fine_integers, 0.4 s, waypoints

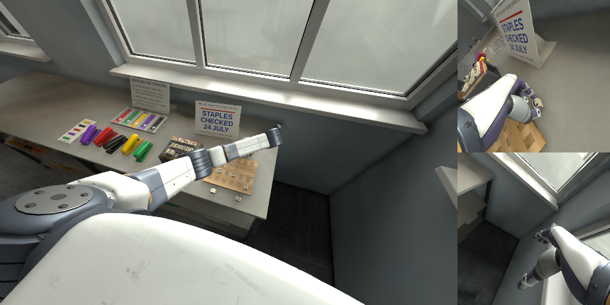R 346 -471 304, 0 0 -100, 100 0 0, 96, tips 15 -12 123, 21 106 124, 4 106 125, -13 107 122, -28 104 102. L 613 119 22, 0 0 -100, -28 -96 0, 9, tips 15 -29 124, 15 -64 126, 6 -44 74, -10 -40 66, -22 -39 60. Base. Head 22 53. Camera 118 28 675, 56 23 -80, 38 -93 0
34617,-47134,30444,-22209,-22218,-4,9600,1493,-1203,12306,2112,10565,12424,394,10633,12532,-1255,10668,12163,-2813,10437,10222,61328,11917,2193,-31070,4382,-35,939,1471,-2934,12449,1527,-6379,12592,586,-4368,7403,-969,-3985,6580,-2154,-3873,5961,0,0,0,3857,9262

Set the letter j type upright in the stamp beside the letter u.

34627,-47132,30437,-22208,-22217,-3,9600,1492,-1200,12307,2113,10562,12425,393,10631,12533,-1256,10666,12164,-2813,10435,10223,60122,13884,4569,-30898,5474,-41,0,1578,-3646,12244,1643,-5633,12366,592,-4387,6897,-964,-4020,6071,-2069,-3925,5614,-2,-6,-1,3855,9262
